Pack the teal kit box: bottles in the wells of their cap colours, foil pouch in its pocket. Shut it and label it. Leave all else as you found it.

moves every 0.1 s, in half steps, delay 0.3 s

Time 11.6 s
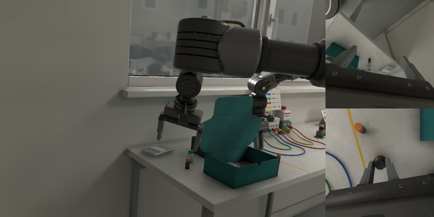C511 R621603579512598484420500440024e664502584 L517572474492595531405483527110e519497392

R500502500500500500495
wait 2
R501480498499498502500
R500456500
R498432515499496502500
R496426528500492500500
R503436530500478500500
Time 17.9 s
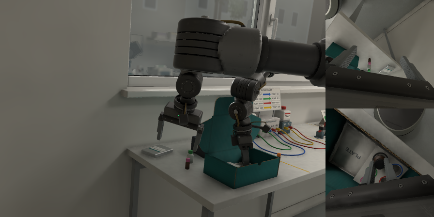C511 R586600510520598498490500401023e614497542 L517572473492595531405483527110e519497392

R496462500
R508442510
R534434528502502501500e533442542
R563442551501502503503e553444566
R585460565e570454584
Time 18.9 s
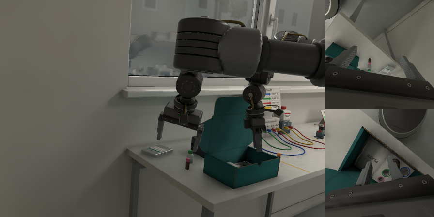C511 R601585521518598498489500401039e627484557 L517572474492595531405483527110e519497392

R588482586500502507500e618480564
R574488596502504508500
R561494606503504511500
R539500614502504515503
R515506620504506519500e616534537
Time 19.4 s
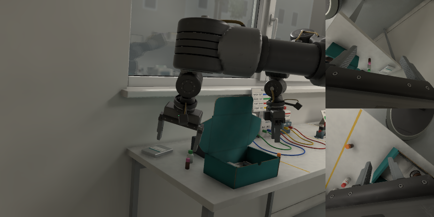C511 R624581541513599498488500401042e654478576 L517572473492595531405483527110e519497392

R488512622505506522500
R464518621507506523500
R445524614506508525503
R430526608507508530500
R414528588509508534500e506538506
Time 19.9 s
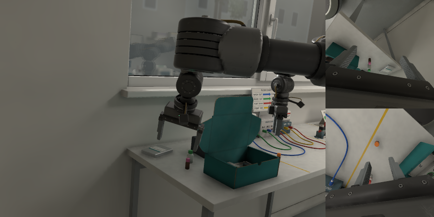C511 R632581568499600500483500401045e683483587 L517572473492595531405483527110e519497392

R402530559509510539500e491540504
R401530526510510537500e480536502
R417522500507508530500e483534501
R444512488506504520500
R471506489
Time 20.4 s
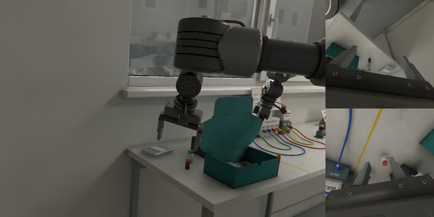C511 R615588592475597506477500403048e688492589 L517572474492595531405483527110e519497392

hold
hold
hold
hold
hold
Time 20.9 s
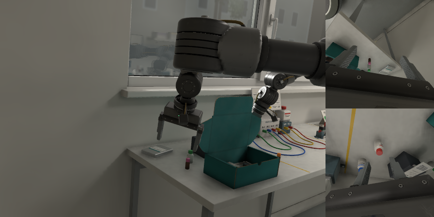C511 R604591592461591512473501404048e685497589 L517572473492595531405483527110e519497392

R497514501499500502497
R492528502
R489542503500500500495
R487542501500500500492
R490542501 L500500500
R492536502
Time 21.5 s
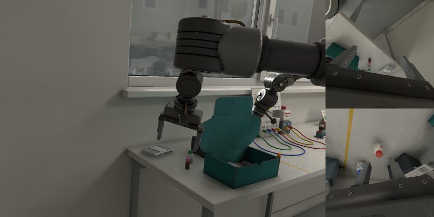C511 R602596592461591511473500404041e683501589 L517572474492595531405483527110e519497392

R494522501
hold
R500500500
R500500500500500500478
hold
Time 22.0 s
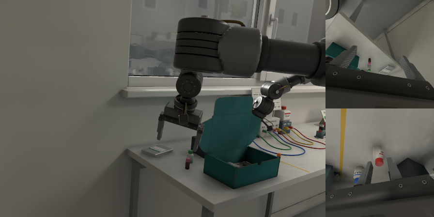C511 R600603593461591511473500404037e680505588 L517572474492595531405483527110e519497392

R500500500
hold
hold
R500500500500500500495
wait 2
R503476499
R504450498e515466502 Le500502500
R500418496e518448502
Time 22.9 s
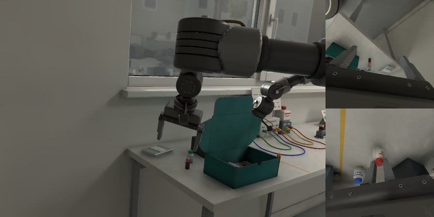C511 R600603593461591511473500404018e680505588 L517572474492595531405483527110e519497392

R498404492e514438500
R490390486500498500500e511436497
R485382483e506432494
R480380478500498500500e501430491
R479380477500496500500e494428487
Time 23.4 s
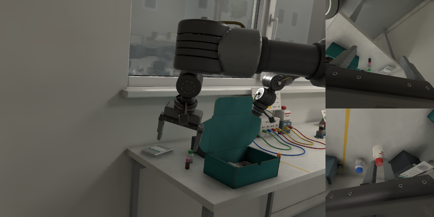C511 R601590592460591511473500404018e683497588 L517572474492595531405483527110e519498392

R476380474e493428484
R477382469500496500500e488430481
R476386459500496500500e483434478
R473390448500496500500e478434475
R473400434498496499500e471436470
